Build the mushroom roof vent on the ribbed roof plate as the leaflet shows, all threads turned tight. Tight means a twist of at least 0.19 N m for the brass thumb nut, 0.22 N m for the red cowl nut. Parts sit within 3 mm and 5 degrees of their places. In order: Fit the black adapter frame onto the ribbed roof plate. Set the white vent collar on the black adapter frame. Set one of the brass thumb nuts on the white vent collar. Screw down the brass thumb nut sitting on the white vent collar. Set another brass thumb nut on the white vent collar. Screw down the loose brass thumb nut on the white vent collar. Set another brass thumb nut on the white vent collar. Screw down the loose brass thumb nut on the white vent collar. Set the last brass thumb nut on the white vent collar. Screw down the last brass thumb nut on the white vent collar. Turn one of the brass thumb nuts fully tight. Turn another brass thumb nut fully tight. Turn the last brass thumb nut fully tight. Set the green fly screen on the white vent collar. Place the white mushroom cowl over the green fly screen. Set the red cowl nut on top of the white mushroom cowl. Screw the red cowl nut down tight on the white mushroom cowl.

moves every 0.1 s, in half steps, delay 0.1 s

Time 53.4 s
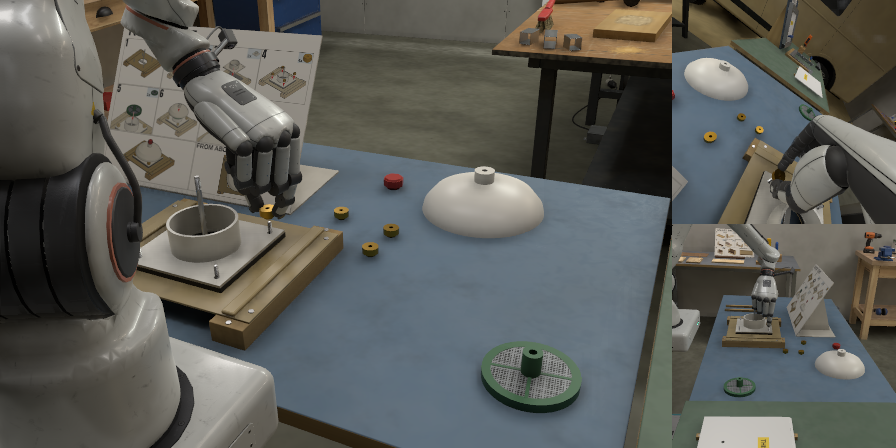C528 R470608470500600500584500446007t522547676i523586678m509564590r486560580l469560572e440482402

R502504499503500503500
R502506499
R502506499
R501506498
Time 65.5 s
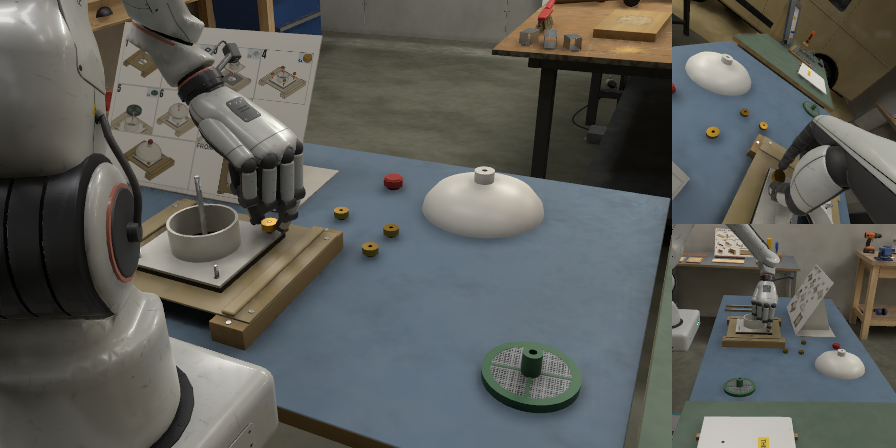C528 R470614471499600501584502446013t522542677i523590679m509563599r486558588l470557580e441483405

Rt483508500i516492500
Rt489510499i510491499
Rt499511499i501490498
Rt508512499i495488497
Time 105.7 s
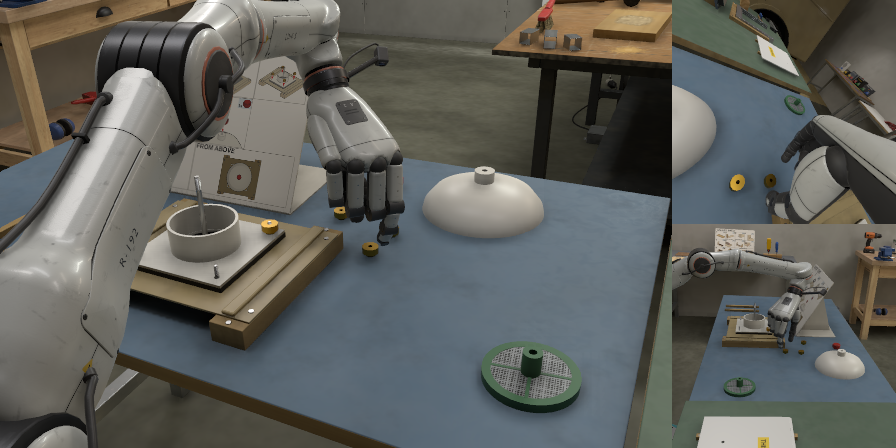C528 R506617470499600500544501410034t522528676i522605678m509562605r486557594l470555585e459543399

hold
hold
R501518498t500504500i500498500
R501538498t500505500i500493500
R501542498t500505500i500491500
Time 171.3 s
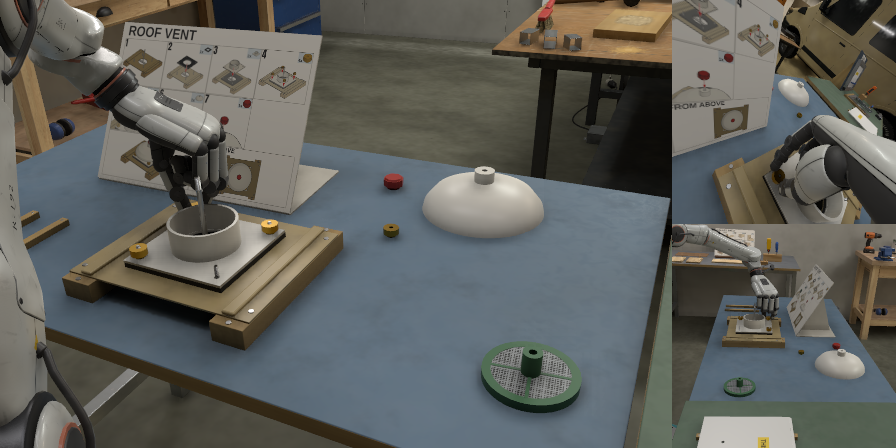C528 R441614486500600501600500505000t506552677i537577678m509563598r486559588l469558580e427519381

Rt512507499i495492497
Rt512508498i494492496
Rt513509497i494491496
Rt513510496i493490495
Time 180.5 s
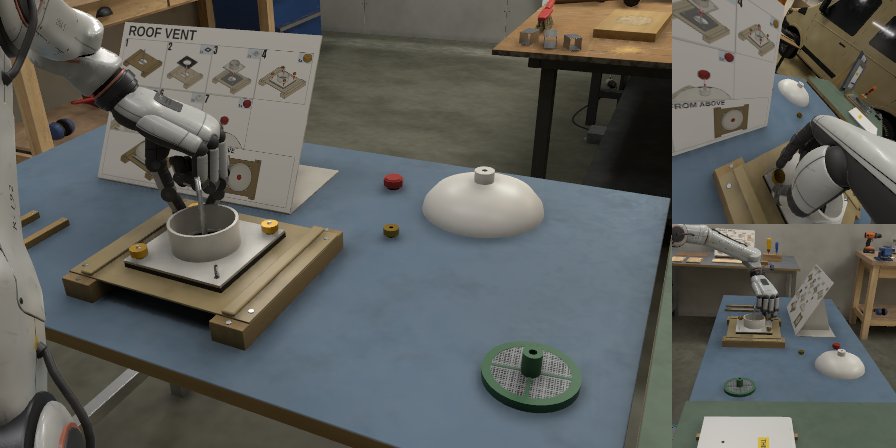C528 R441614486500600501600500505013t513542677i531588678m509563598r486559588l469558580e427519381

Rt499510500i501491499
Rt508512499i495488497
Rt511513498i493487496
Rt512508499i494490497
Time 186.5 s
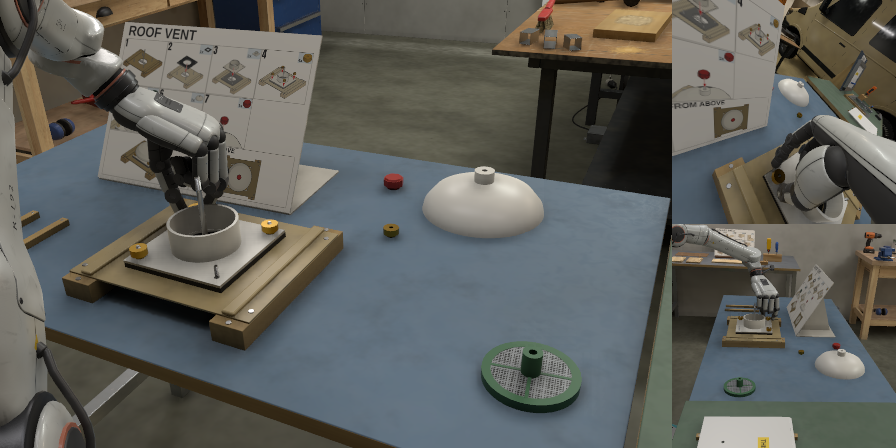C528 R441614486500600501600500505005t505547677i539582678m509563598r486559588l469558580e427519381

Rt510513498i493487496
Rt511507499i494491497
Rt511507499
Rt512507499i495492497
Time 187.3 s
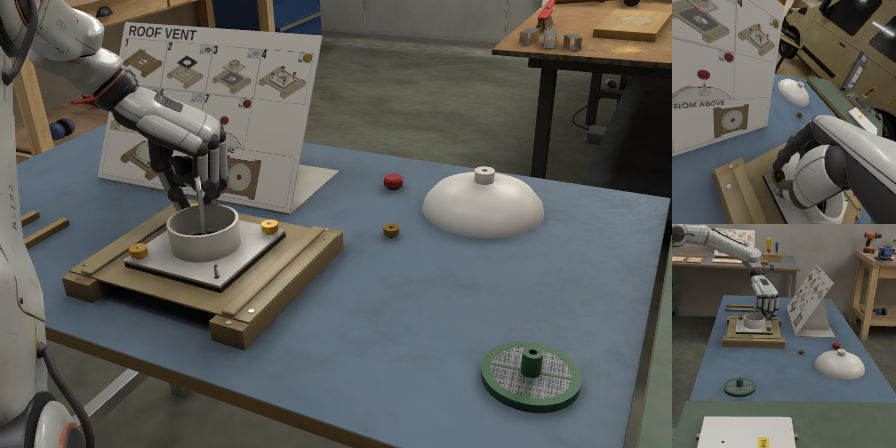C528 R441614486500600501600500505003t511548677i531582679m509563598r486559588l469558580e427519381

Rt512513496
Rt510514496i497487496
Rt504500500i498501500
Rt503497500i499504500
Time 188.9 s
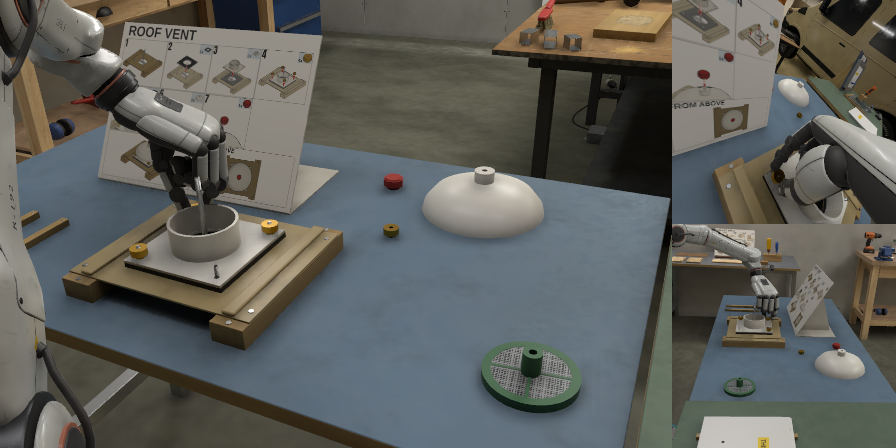C528 R441614486500600501600500505000t507551677i537579679m509563598r486559588l469558580e427519381

Rt513509497i493490495
Rt514510497i493490495
Rt513512496i494489495
Rt511513496i495488495
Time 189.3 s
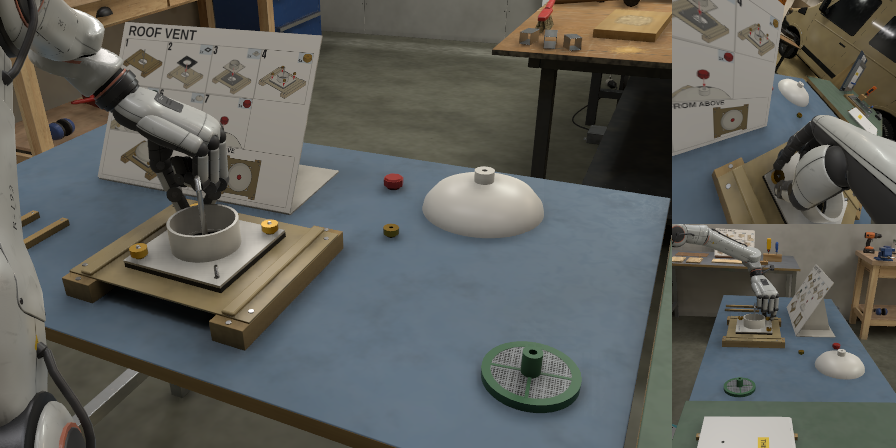C528 R441614486500600501600500505005t514547677i530582679m509563598r486559588l469558580e427519381

Rt510514495i496487495
Rt503500499i496500499
Rt501497500i498503500
Rt501495500i500505500
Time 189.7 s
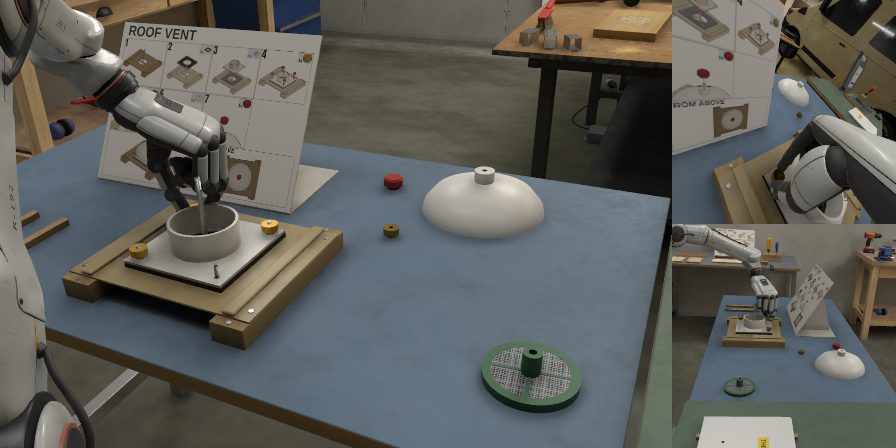C528 R441614486500600501600500505008t521545677i523584678m509563598r486559588l469558580e427519381

Rt498497500i502503500
Rt492499500i508501500
Rt485504500i513496500
Rt485508500i515493500
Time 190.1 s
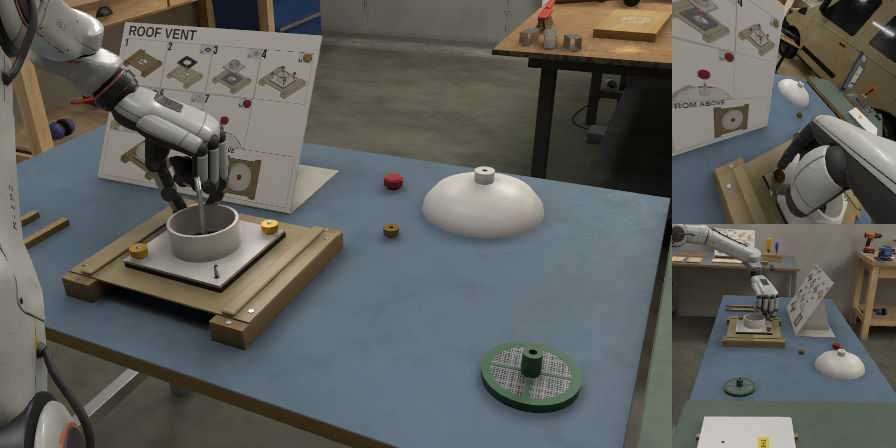C528 R441614486500600501600500505014t516541677i528588678m509563599r486559588l469558580e427519381

Rt490509500i509492500
Rt500510499i501491498
Rt508512499i495488497
Rt511513498i493487496
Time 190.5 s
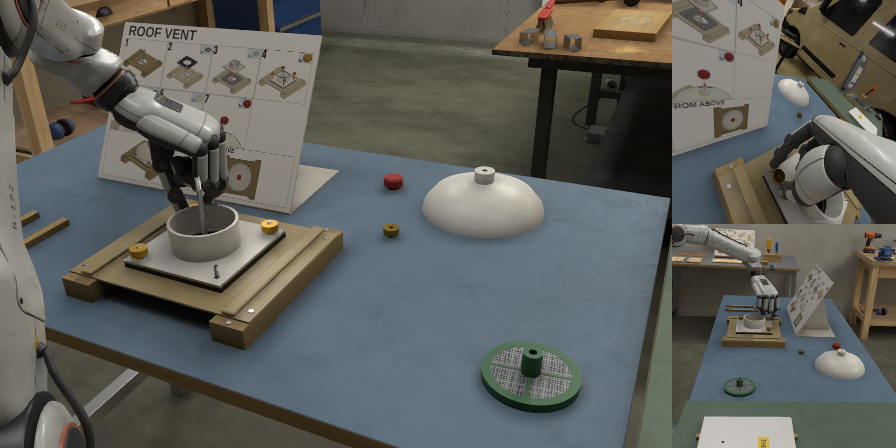C528 R441614486500600501600500505000t504550677i539579678m509563599r486559588l469558580e427519381

Rt511507499i495491497
Rt511507499i495492497
Rt512507498i495492496
Rt513508498i494492496
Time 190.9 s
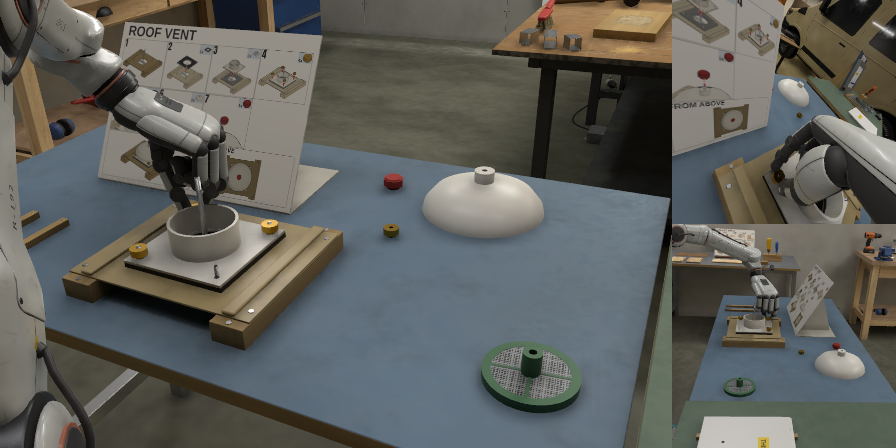C528 R441614486500600501600500505000t508551677i536578678m509563599r486559588l469558580e427519381

Rt513509497i493491496
Rt513510497i493490496
Rt513511496i494489495
Rt512513496i496488496
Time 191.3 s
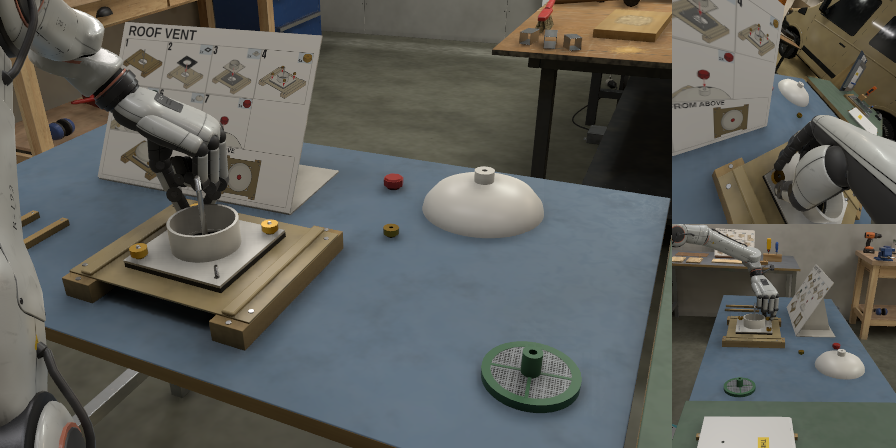C528 R441614486500600501600500505005t513546677i529583678m509563599r486559588l469558580e427519381

Rt511514496
R501498498t504499500i498501500
Rt502496500i499504500
Rt500496499i500504499
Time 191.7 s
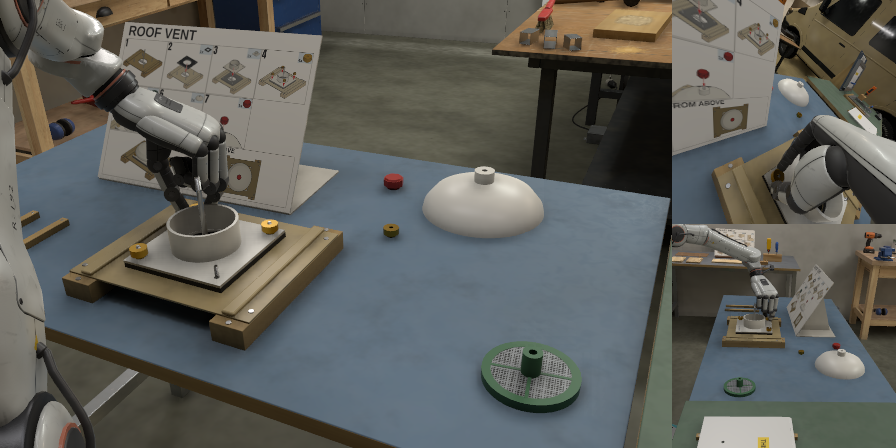C528 R441614486500600501600500505009t520544677i523585679m509563598r486559588l469558580e427519381

Rt495499500i505502500
Rt488502500i511498500
Rt485507500i515494500
Rt487508500i512492500
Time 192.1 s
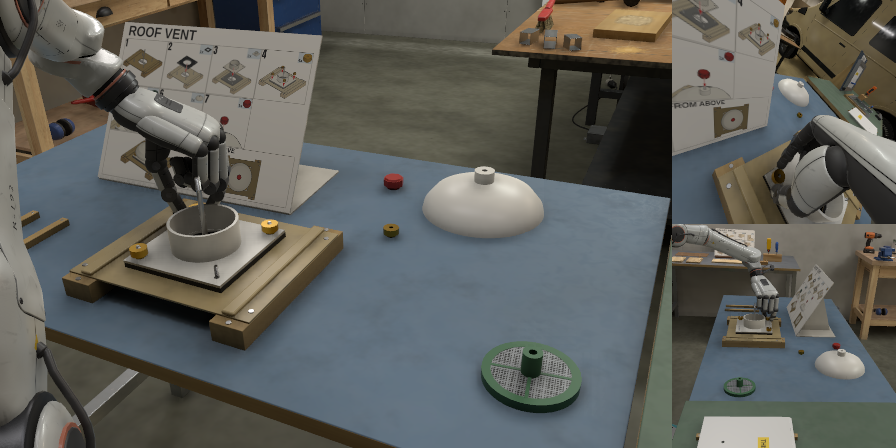C528 R441614486500600501600500505012t512542677i531587678m509563598r486559588l469558580e427519381

Rt496509499i505492499
Rt505511499i497489498
Rt510513498i493487496
Rt512508500i494490497
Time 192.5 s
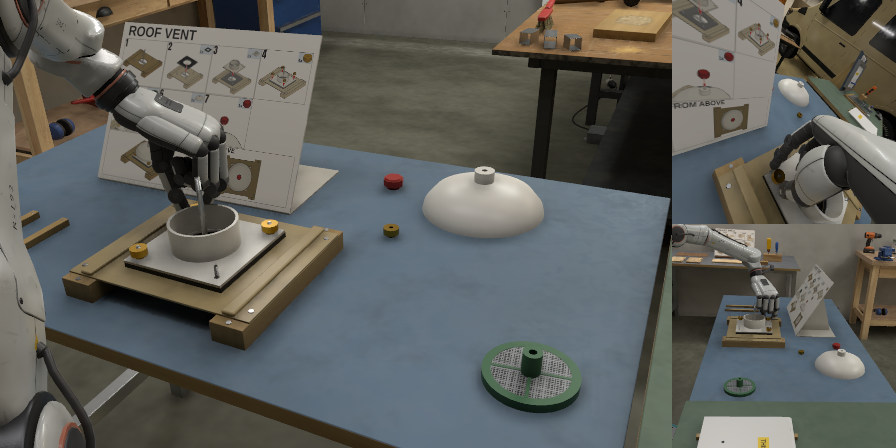C528 R441614486500600501600500505000t506551676i538578678m509563598r486559588l469558580e427519381

Rt512508499
Rt512508499i495491497
Rt513509498i494491496
Rt513509497i493490495
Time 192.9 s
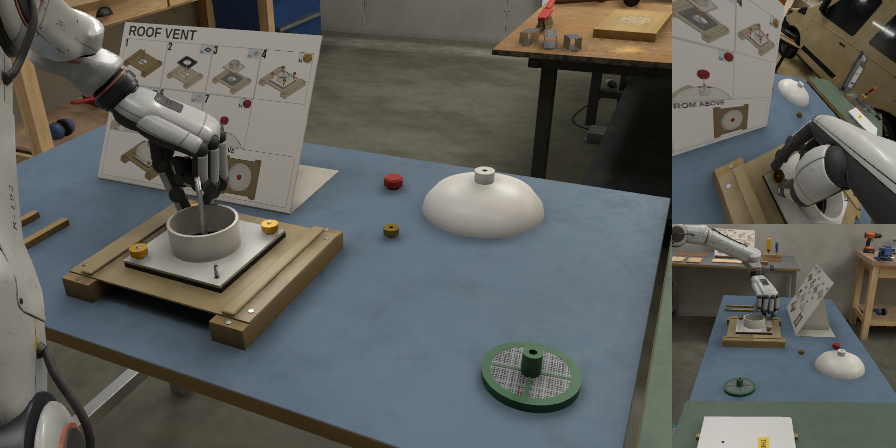C528 R441614486500600501600500505000t508550677i536579679m509563598r486559588l469558580e427519381

Rt513511497i493490495
Rt512512496i494489495
Rt511513496i495488496
Rt510514496i497487496
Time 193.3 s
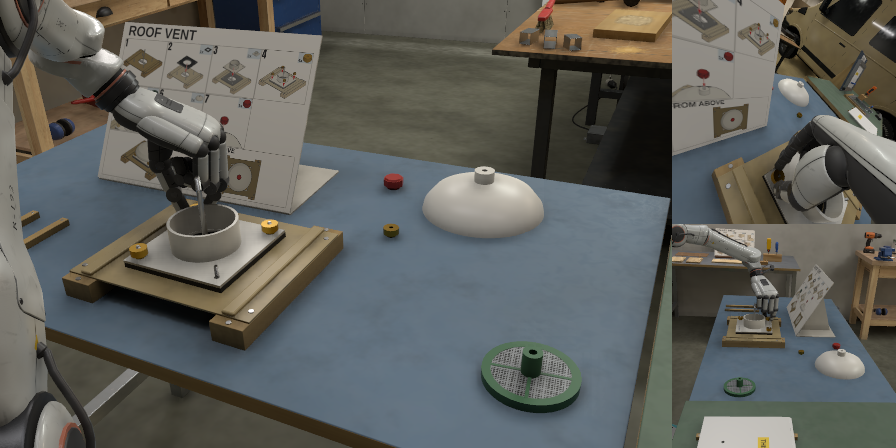C528 R441614486500600501600500505006t516546677i528583679m509563598r486559588l469558580e427519381

Rt504499500i497501500
Rt502497499i499503499
Rt501495499i500505499
Rt497497500i503503500
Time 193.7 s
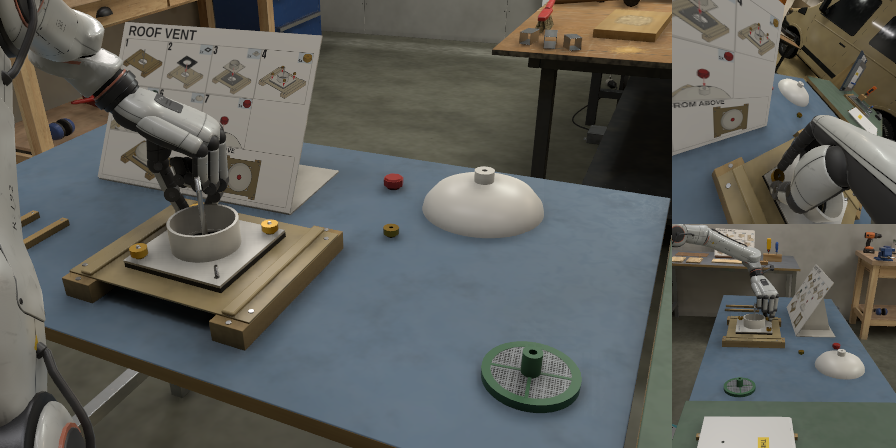C528 R441614486500600501600500505010t521543677i523586679m509563599r486559588l469558580e427519381

Rt490500500i509500500
Rt485505500i514495500
Rt485509500i514492500
Rt492509500i507492500
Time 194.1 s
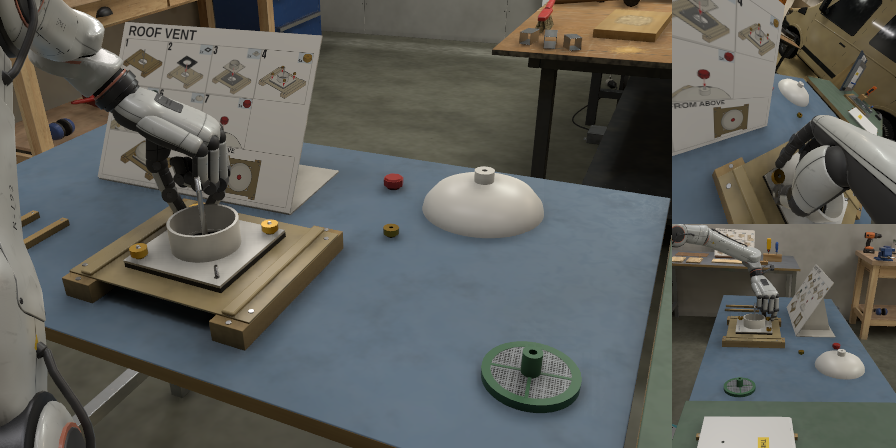C528 R441614486500600501600500505012t512542677i532587678m509563598r486559588l469558580e427519381

Rt501510499i499490498
Rt509512499i494487497
Rt510512498i493488496
Rt511507499i495491497
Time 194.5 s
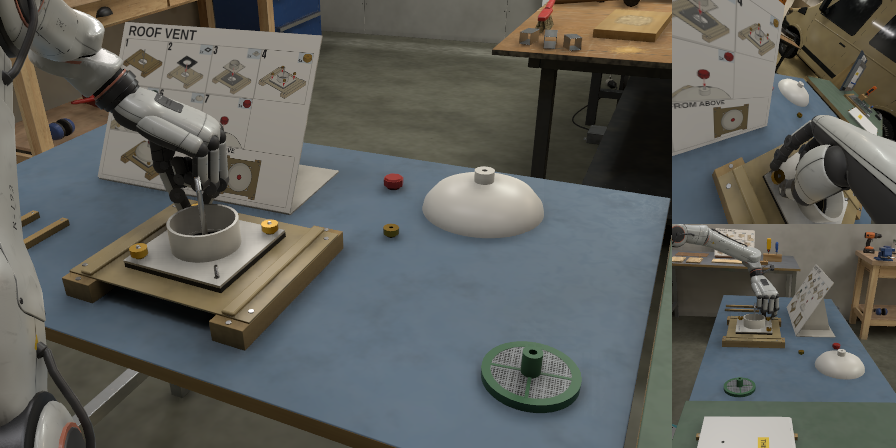C528 R441614486500600501600500505000t506552677i538577678m509563598r486559588l469558580e427519381

Rt512507499i495492497
Rt513507498i495492496
Rt513508498i494492496
Rt513509497i493491495
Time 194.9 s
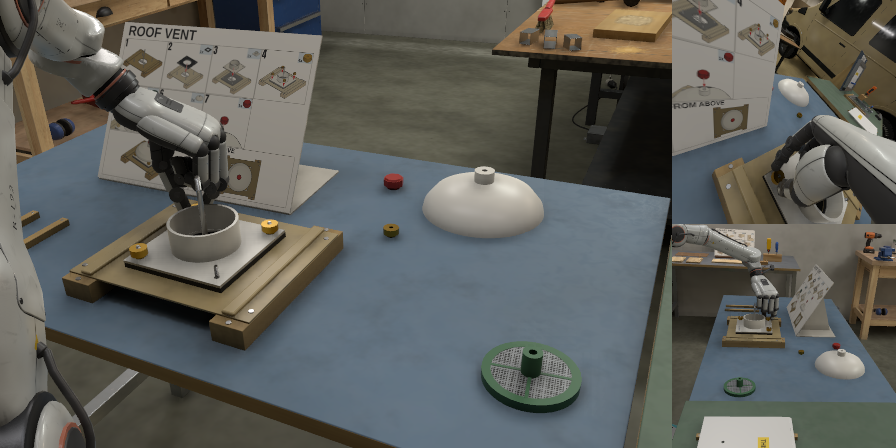C528 R441614486500600501600500505000t509550677i535579678m509563598r486559588l469558580e427519381

Rt513510497i493490496
Rt513512496i494489495
Rt512514496i496488496
hold
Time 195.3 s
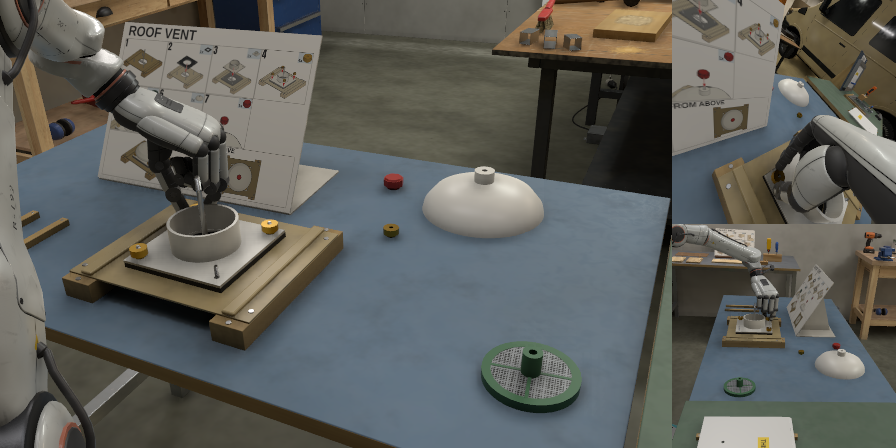C528 R441614486500600501600500505007t516545677i526583678m509563598r486559588l469558580e427519381

Rt504499500i499502500
Rt502496500i500504500
Rt500496499i502504499
Rt494499499i507502499
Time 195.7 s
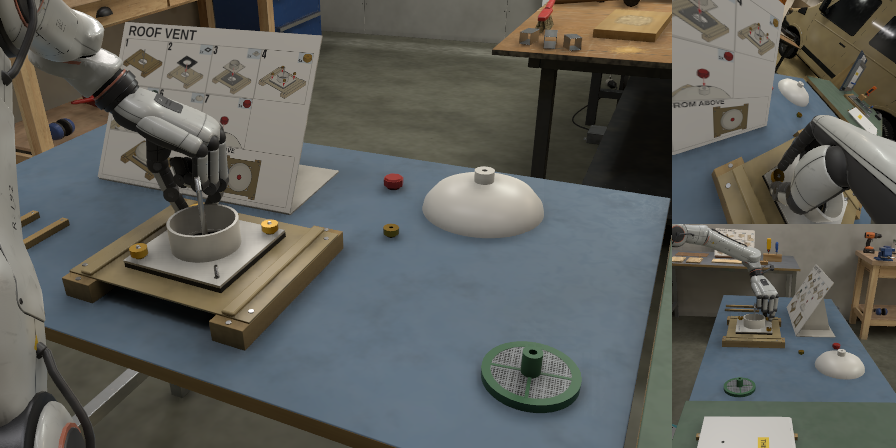C528 R441614486500600501600500505011t521542677i522587678m509563599r486559588l469558580e427519381

Rt487503500i512498500
Rt484507500i514493500
Rt488509500i510491500
Rt498510499i503491499
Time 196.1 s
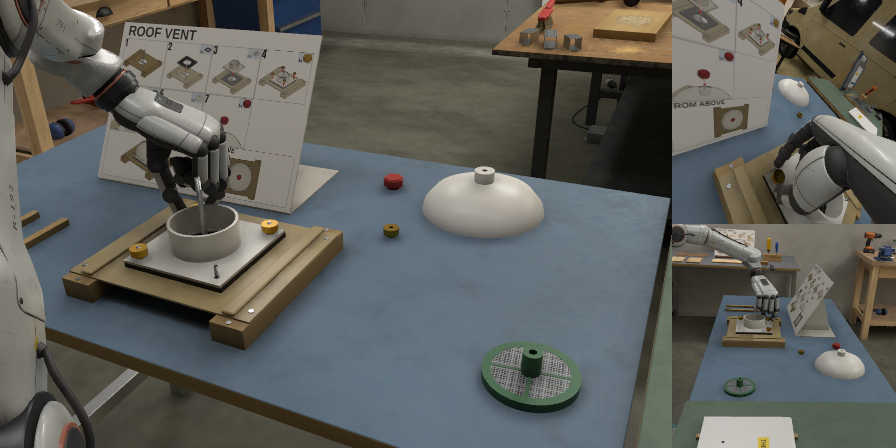C528 R441614486500600501600500505010t509544677i535586678m509563598r486559588l469558580e427519381

Rt506512499i496489498
Rt511513499i493487497
R501498498t512508499i494490497
hold
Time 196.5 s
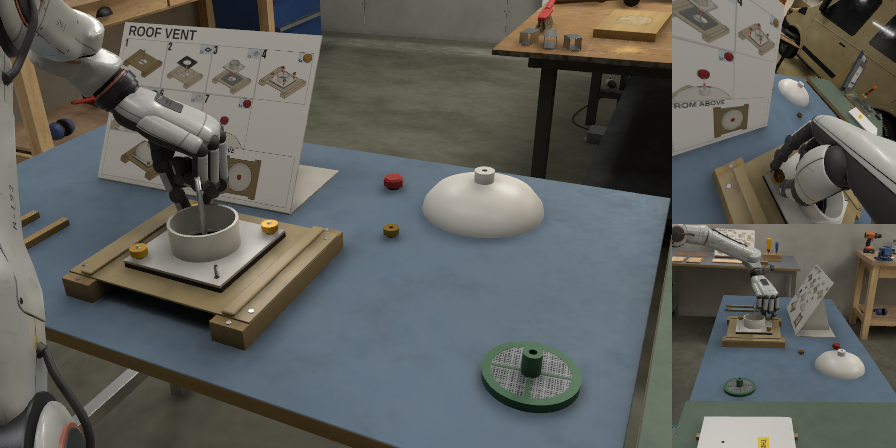C528 R441614486500600501600500505000t506552677i538578678m509563598r486559588l469558580e427519381

Rt513508499i495491496
Rt513509498i494491496
Rt514509497i493491495
Rt513510496i493490495
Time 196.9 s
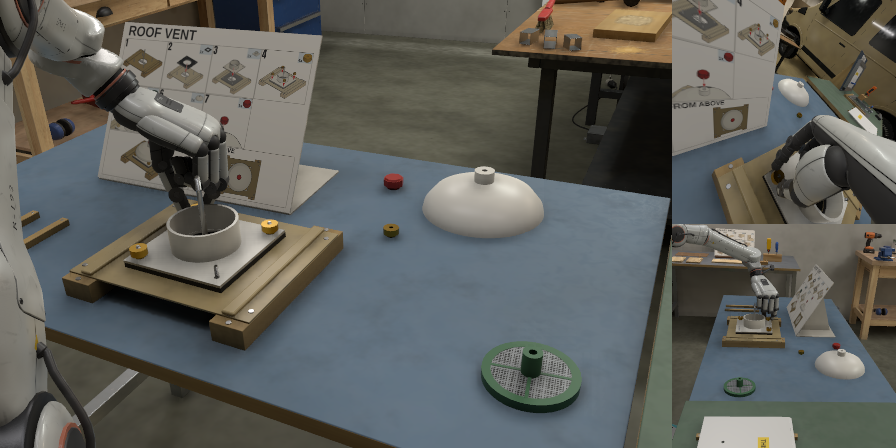C528 R441614486500600501600500505002t510549677i534580679m509563598r486559588l469558580e427519381

Rt512512496i494489495
Rt511513496i495488496
hold
Rt503499500i497501500
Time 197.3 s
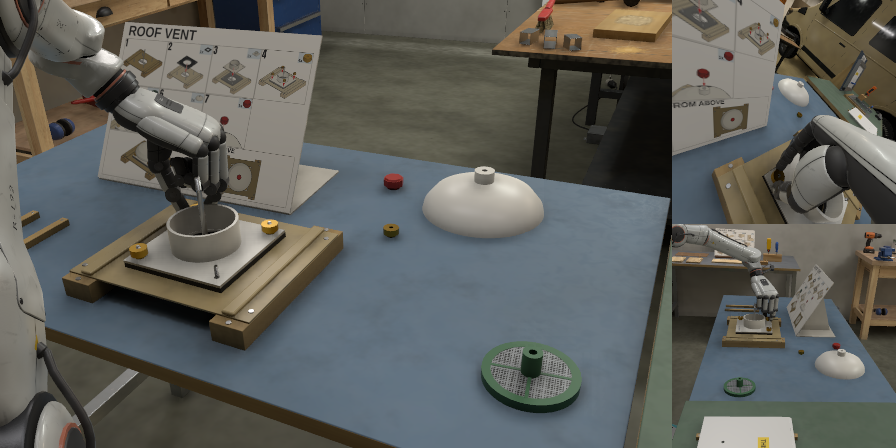C528 R441614486500600501600500505007t519545677i525584678m509563598r486559588l469558580e427519381

Rt501496500i499504500
Rt500495500i500505500
Rt496497500i504503500
Rt490501500i511499500
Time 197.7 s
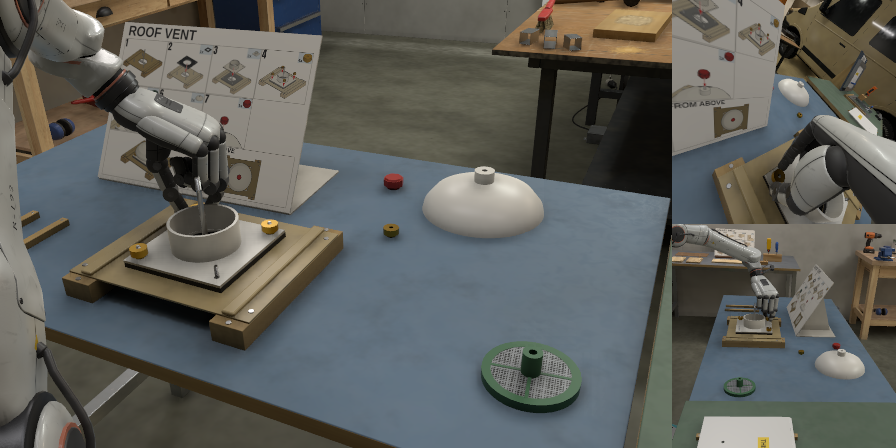C528 R441614486500600501600500505012t521542677i522587678m510563599r486559588l469558580e427519381

Rt485506500i515494500
Rt486509500i513492500
Rt494509499i506492499
Rt503511499i498490498
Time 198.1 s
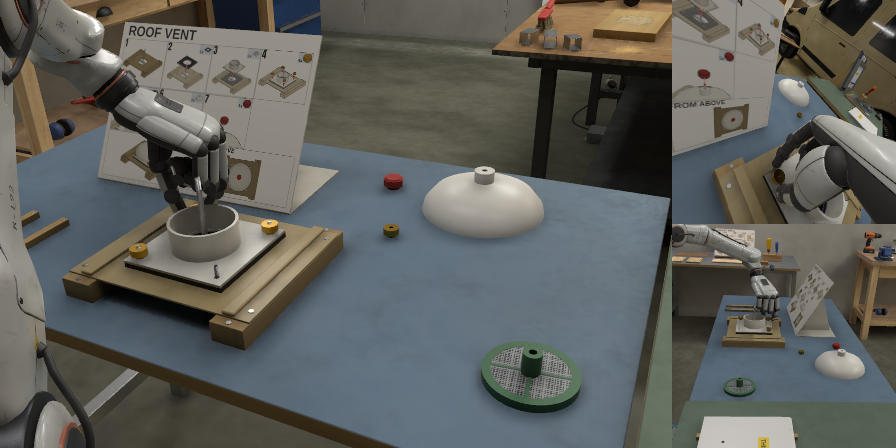C528 R441614486500600501600500505007t506545677i538583679m509563599r486559588l469558580e427519381

Rt510513498i494487496
Rt512508499i494490497
hold
Rt511507499i494492497
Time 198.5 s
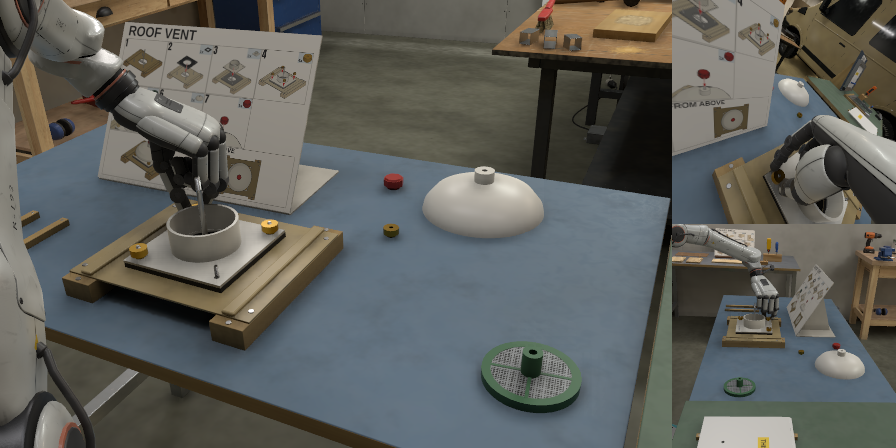C528 R441614486500600501600500505000t507552677i537577678m509563599r486559588l469558580e427519381

Rt512508498i494492496
Rt513508498i494492496
Rt514510497i494491496
Rt514511496i494490495
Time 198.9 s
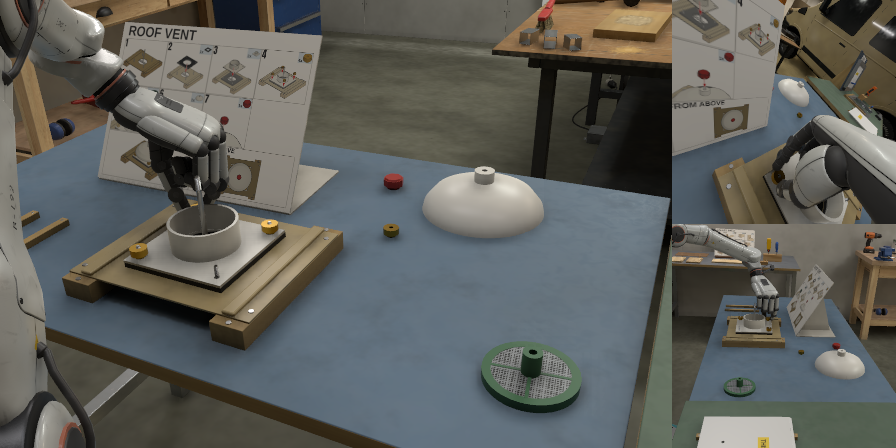C528 R441614486500600501600500505002t510548677i533581678m509563599r486559588l469558580e427519381

Rt513512496i494489495
Rt512514496
Rt505500500i496500500
Rt503498499i499502500
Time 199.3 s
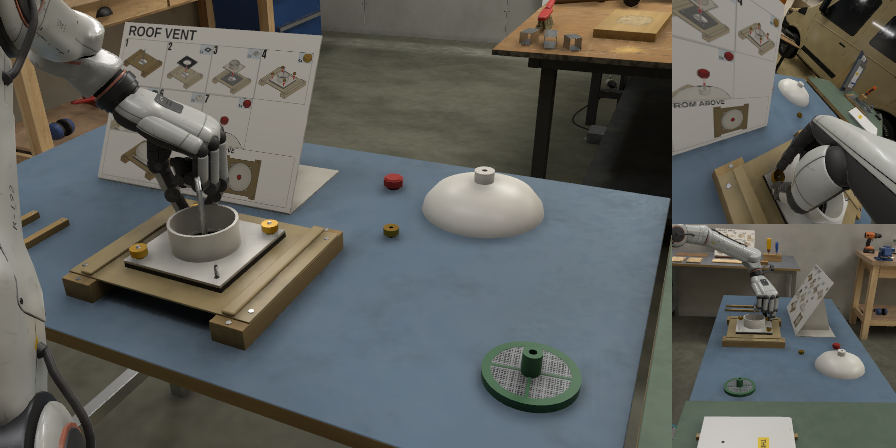C528 R441614486500600501600500505008t519544677i524584678m509563599r486559588l469558580e427519381

Rt502496499i500504500
Rt499497500i502503500
Rt492500500i508501500
Rt486504500i513496500
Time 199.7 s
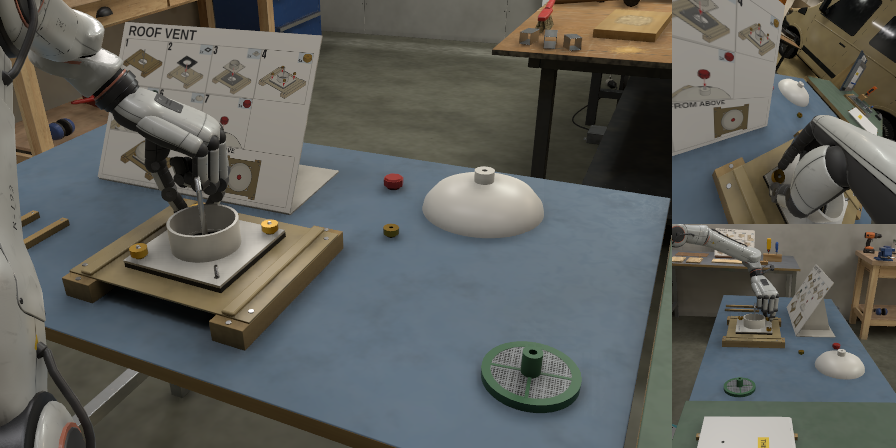C528 R441614486500600501600500505014t521541676i523588678m509563598r486559588l469558580e427519381

Rt484508500i514492500
Rt490509500i509492500
Rt500510500i501491499
Rt508512499i495488497
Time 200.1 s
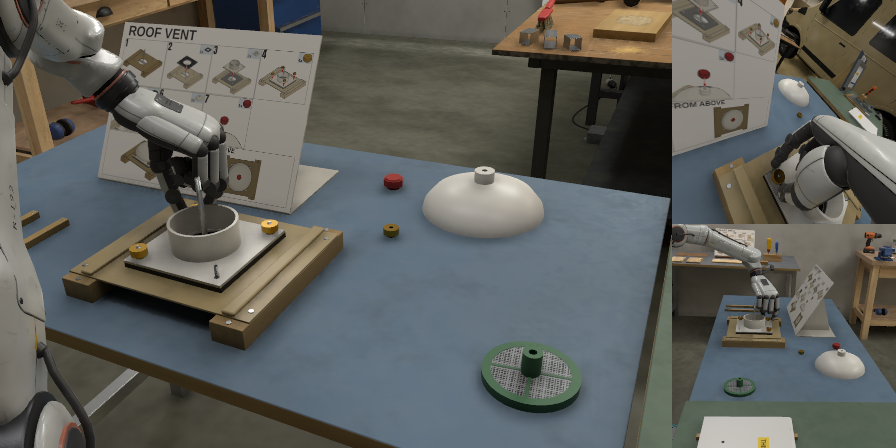C528 R441614486500600501600500505002t504549677i540581679m509563598r486559588l469558580e427519381

Rt511513498i493487496
Rt512508499i495490497
Ri495491496
Rt513508499i494491496
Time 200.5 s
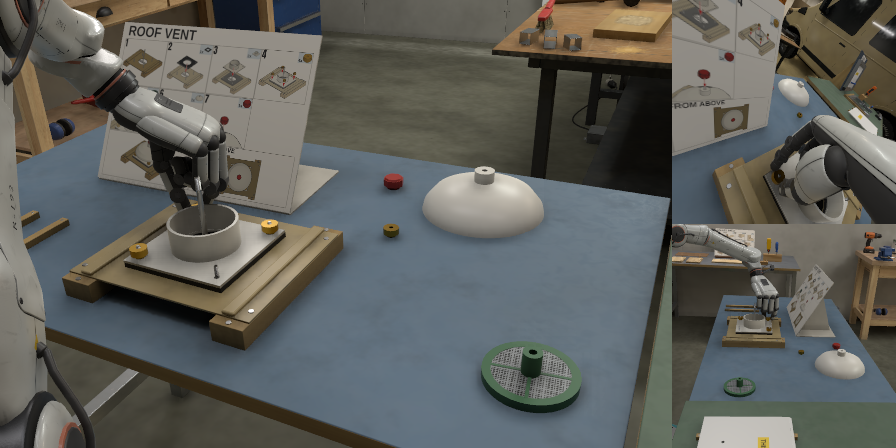C528 R441614486500600501600500505000t507551677i537578679m509563598r486559588l469558580e427519381

Rt513509497i493491495
Rt513510496i493490495
Rt513511496i494489495
Rt512512496i495488495
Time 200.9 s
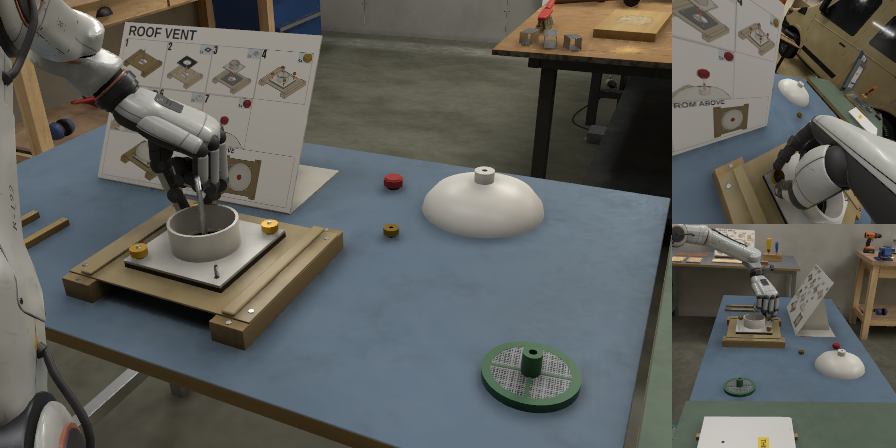C528 R441614486500600501600500505004t513547677i531582678m509563598r486559588l469558580e427519381

Ri496488496
Rt509514496
Rt502499500i497502500
Rt501496500i499505500
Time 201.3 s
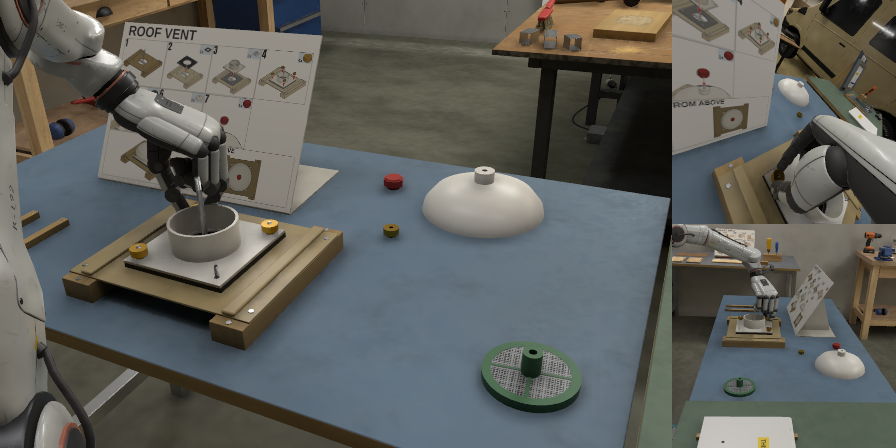C528 R441615486500600501600500505007t521545677i524584678m509563598r486559588l469558580e427519381

Rt500496500i500505500
R501498498t495498500i505502500
Rt488502500i511498500
Rt484506500i515494500
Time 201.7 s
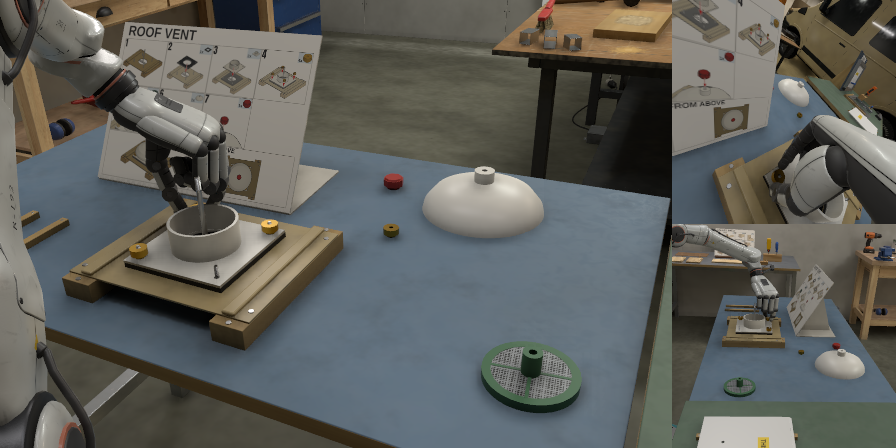C528 R441614486500600501600500505014t518541677i526588678m509563598r486559588l469558580e427519381

Rt487508500i512492500
Rt496509499i505491499
Rt505511499i497489498
Rt510513498i493487496
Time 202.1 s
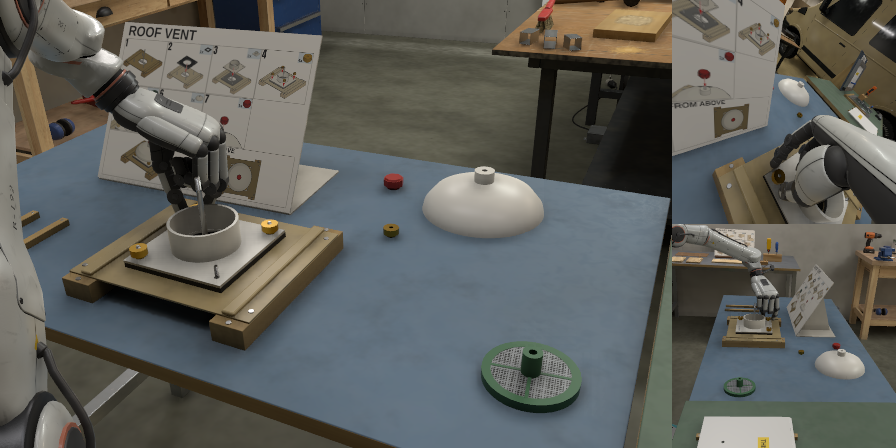C528 R441614486500600501600500505002t504549677i540580678m509563598r486559588l469558580e427519381

Rt512508499i494491497
hold
Rt512507499i495492497
Rt512508498i494492496
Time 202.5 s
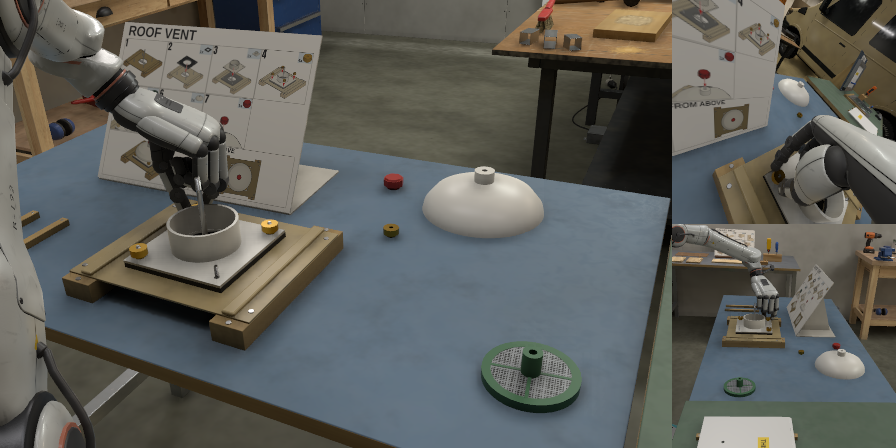C528 R441614486500600501600500505000t508551677i536578678m509563598r486559588l469558580e427519381

Rt513509497i493492495
Rt514510496i494491495
Rt513511496i494489495
Rt512513496i495488496
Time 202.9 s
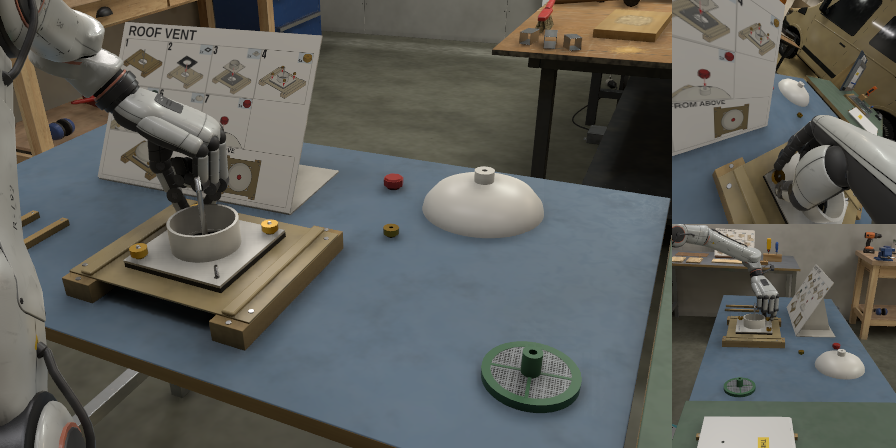C528 R441615486500600501600500505006t514546677i529583678m509563598r486559588l469558580e427519381

Rt511514496
Rt505500500i497501500
Rt503497500i499503500
Rt502496500i500504500
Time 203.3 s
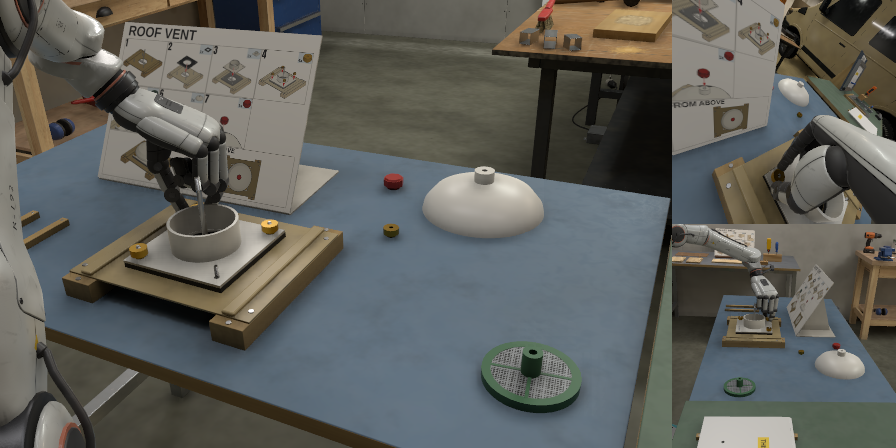C528 R441614486500600501600500505010t520543677i522586679m509563599r486559588l469558580e427519381

Rt497498500i503502500
Rt490501500i509500500
Rt485505500i514495500
Rt485508500i514492500
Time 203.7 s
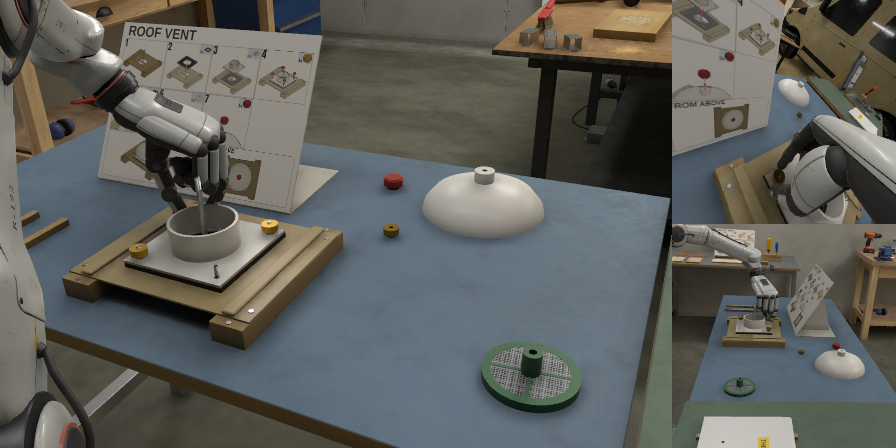C528 R441614486500600501600500505014t517541677i526588679m509563598r486559588l469558580e427519381

Rt492509499i507492499
Rt502511499i500490498
Rt509512499i494488497
Rt511512498i494487496
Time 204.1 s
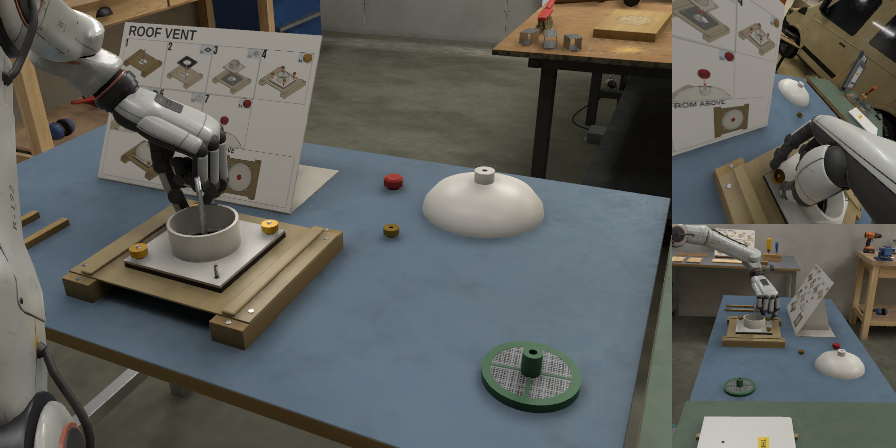C528 R441614486500600501600500505000t504551677i539579678m509563598r486559588l469558580e427519381

Rt512508499i494491497
hold
Rt513508498i494491496
Rt513509497i494491495
